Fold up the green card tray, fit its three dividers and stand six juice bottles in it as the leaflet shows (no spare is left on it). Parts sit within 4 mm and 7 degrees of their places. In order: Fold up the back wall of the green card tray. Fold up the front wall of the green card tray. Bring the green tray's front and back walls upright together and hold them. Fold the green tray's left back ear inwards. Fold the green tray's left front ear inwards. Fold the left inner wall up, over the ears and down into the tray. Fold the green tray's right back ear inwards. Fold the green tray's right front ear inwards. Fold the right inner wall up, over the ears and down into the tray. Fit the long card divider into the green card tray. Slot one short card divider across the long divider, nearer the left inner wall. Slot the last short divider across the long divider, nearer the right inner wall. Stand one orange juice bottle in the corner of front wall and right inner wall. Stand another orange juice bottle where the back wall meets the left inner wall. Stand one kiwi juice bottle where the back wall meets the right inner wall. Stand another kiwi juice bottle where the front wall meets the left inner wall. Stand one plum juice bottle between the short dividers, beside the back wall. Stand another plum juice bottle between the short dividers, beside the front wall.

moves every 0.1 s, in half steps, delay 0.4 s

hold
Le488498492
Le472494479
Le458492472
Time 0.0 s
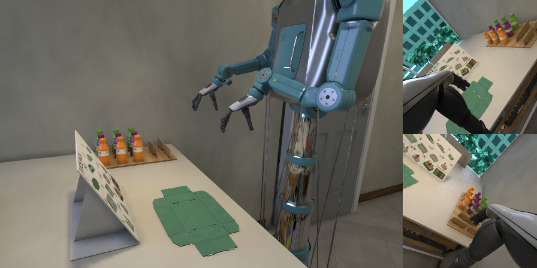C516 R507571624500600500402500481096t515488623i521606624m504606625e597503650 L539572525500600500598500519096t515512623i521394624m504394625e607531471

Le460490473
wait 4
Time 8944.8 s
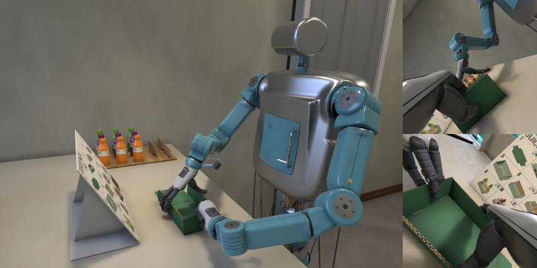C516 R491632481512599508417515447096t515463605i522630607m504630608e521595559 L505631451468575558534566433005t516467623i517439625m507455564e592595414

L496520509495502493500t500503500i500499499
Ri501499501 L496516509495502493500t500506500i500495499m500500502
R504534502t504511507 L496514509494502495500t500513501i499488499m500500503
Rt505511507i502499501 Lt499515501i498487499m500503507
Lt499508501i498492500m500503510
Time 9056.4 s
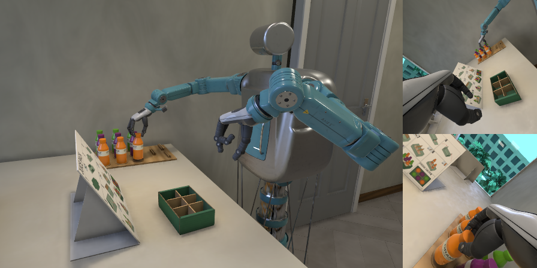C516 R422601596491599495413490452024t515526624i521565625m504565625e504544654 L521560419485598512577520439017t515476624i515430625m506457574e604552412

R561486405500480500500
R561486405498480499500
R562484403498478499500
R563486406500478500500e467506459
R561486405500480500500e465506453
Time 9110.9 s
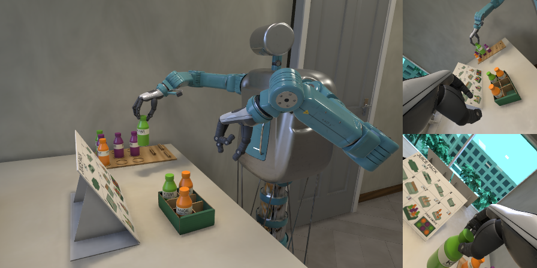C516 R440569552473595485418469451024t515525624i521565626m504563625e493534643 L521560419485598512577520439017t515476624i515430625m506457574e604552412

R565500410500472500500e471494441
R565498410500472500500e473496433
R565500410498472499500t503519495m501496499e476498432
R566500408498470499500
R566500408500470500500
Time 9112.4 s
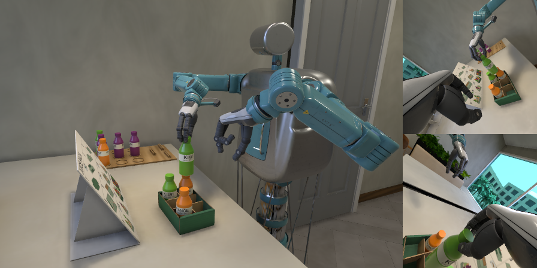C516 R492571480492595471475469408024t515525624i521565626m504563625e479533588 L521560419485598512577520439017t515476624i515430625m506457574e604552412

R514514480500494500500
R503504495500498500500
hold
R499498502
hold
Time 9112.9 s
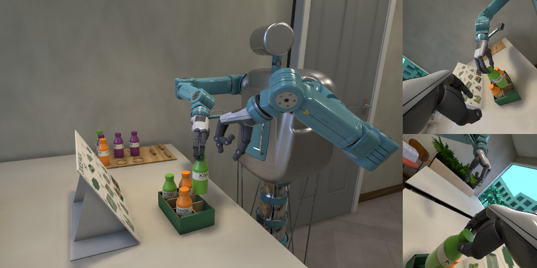C516 R503580464497595469490469405024t515525624i521565626m504563625e483538571 L521560419485598512577520439017t515476624i515430625m506457574e604552412

R500506500
R500522500499500497500
R499538502
R499546502
R499546502
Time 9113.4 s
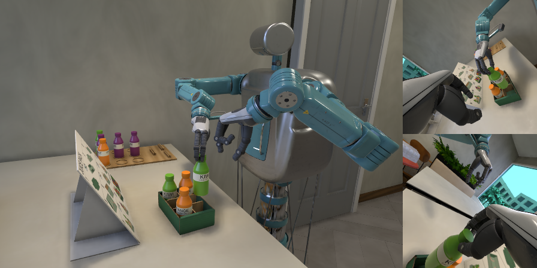C516 R503580464497595469490469405024t515525624i521565626m504563625e483538571 L521560419484598512577520439017t515476624i515430625m506457574e604552412

R502540501
R502536501
R500540500e505520498
R500546500
R500550500
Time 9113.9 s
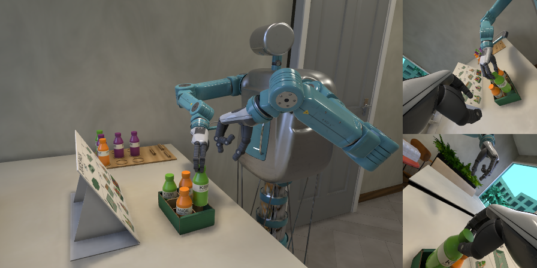C516 R503590464498595469490469405024t515525624i521565626m504563625e484546571 L521560419485598512577520439017t515476624i515430625m506457574e604552412

R502548501
R500536500
R500522500
hold
hold
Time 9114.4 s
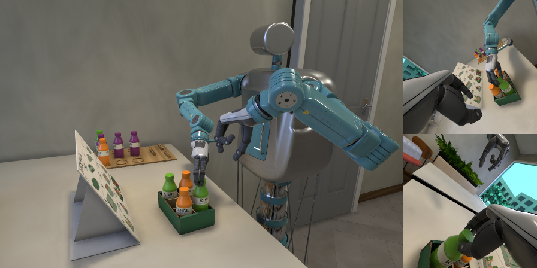C516 R503603464498595469490469405024t515525624i521565626m504563625e486553571 L521560419484598512577520439017t515476624i515430625m506457574e604552412

hold
R500500500t502510498i500493498m500498499
Rt500501500i500499500m500499500
Rt500499500i500501500m500501500
Rt500498500i500502500m500502500
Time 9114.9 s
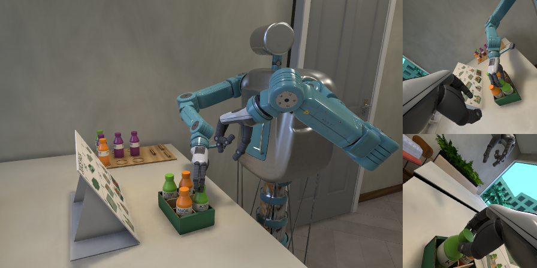C516 R504607464498595469490469405024t515525624i521565626m504563625e487557571 L521560419484598512577520439017t515476624i515430625m506457574e604552412

Rt500498500i500502500m500503500
Rt500498500i500503500m500503500
Rt500493500i500509500m500511500
Rt500490500i499512500m500514500
Rt500492500
Rt500497500
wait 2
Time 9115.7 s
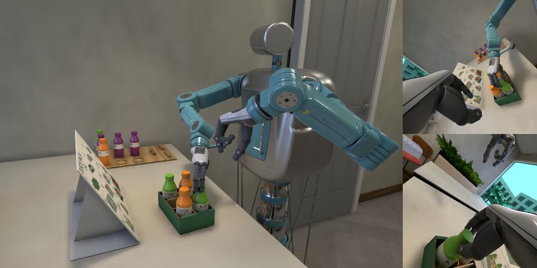C516 R504607464498595469490469405034t515520625i522570626m504568625e487557571 L521560419485598512577520439017t515476624i515430625m506457574e604552412

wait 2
R500490500
R499470502
R494460508500502500500
R487466521501504498500
R475480541503508499500
R460492567503514499500e478488561
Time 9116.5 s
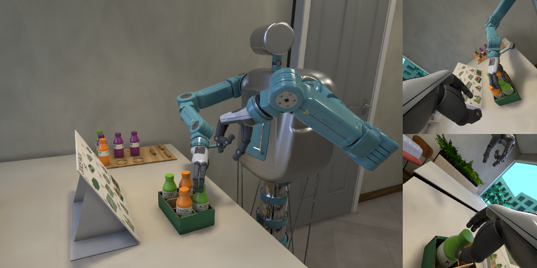C516 R504607464498595469490469405052t515513625i521580626m504580625e487556571 L521560419485598512577520439017t515476624i515430625m506457574e604552412

R448496586504518497500
R444498595504520497500
R442498598504520497500
R441500600504520497500
R441500600504522497500e500486598
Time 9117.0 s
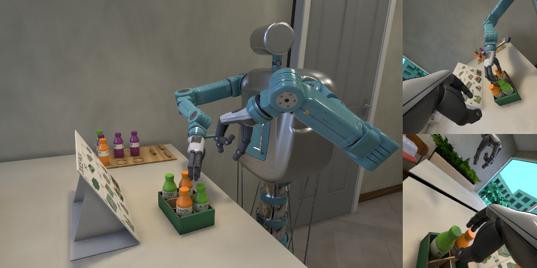C516 R498599472496595470484470406052t515513625i521580626m504580625e483552579 L521560419484598512577520439017t515476624i515430625m506457574e604552412

R441500600504522496500
R439498599506520496500
R439498599505520498500
R439498599504520497500
R441500600504522497500e527478581
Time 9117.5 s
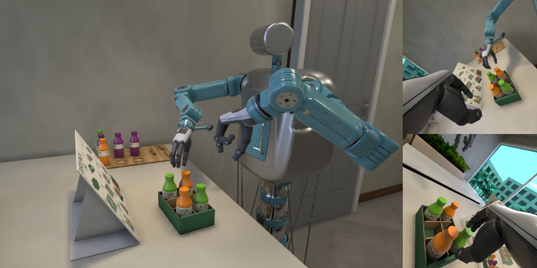C516 R483599498493596473466473410052t515513625i521580626m504580625e480551605 L521560419484598512576520439017t515476624i515430625m506457574e604552412

R441498600504522497500
R441498600505522498500
R439498599505520498500
R439500599504520497500
R439500599504522497500
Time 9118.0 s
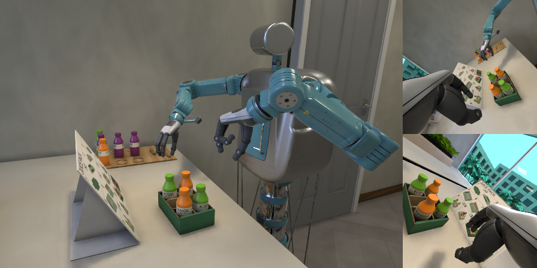C516 R467598525491597478449477417052t515513625i521580626m504580625e486546628 L521560419484598512577520439017t515476624i515430625m506457574e604552412

R441498600504522497500
R439498599505520498500e533478541
R439498599505520498500
R439498599504522497500
R441498600504522497500
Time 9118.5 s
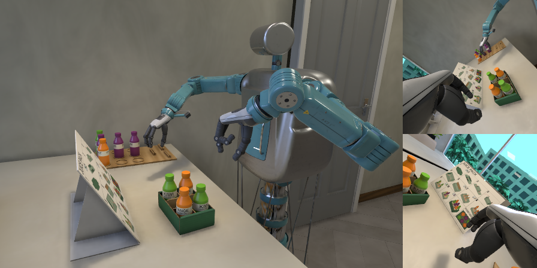C516 R453598549490598483435480427052t515513625i521580626m504580625e495542645 L521560419484598512577520439017t515476624i515430625m506457574e604552412

R438498601504522497500
R438498601505522498500
R439500599505520498500
R441500600504520497500
R441498600503522499500
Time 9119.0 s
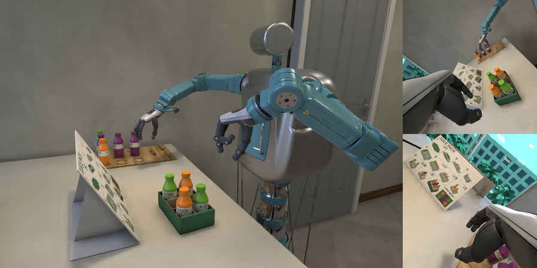C516 R436598578489599488421485441052t515513625i521580626m504580625e504538654 L521560419484598512577520439017t515476624i515430625m506457574e604552412

R440498597504522500500
R449500584504518500500e488494492
R462500562503512499500
R477498538503508499500
R490500515
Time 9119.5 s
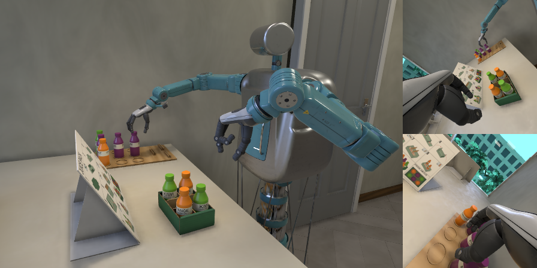C516 R420597605490599493410488457052t515513625i521580626m504580625e506538656 L521560419484598512577520439017t515476624i515430625m506457574e604552412

hold
R500500500
hold
R499502502t500504500i500497500m500497500
R499516502t500507500i500494500m500495500
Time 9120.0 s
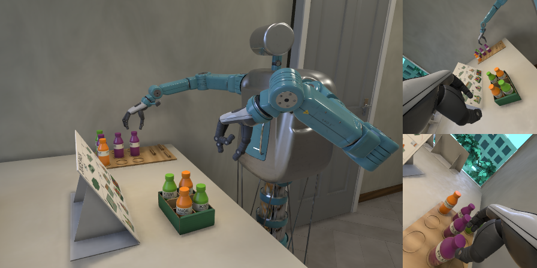C516 R411597619491599497406490466052t515513625i521580626m504580625e504537655 L521560419485598512577520439017t515476624i515430625m506457574e604552412

R499532502m500495500
R500538500t500505500i500494500m500495500
R498534499t500505500i500493500m500495500
R498520499i500493500m500495500
Rt500505500i500493500m500495500
Rt500505500i500493500m500495500
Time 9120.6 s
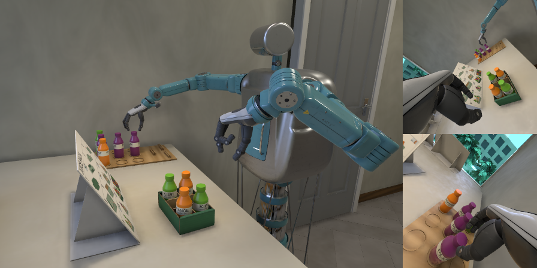C516 R411600619491600497406490466042t515519625i521575626m504576625e504538654 L521560419484598512577520439017t515476624i515430625m506457574e604552412

Rt500500499i500498500m500495500
Ri500498499m500495500
Rm500495500
Rm500495500
Rm500495500
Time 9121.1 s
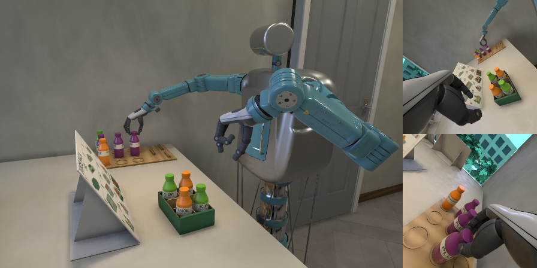C516 R411605619491600497406490466030t515523625i521567626m504569625e503540653 L521560419485598512577520439017t515476624i515430625m506457574e604552412

Rm500499499
Rt500509499i500494499m500498499
Rt501516497i500490497m500497498
Rt501514497i500492497
Rt501513497i500491497m500495498
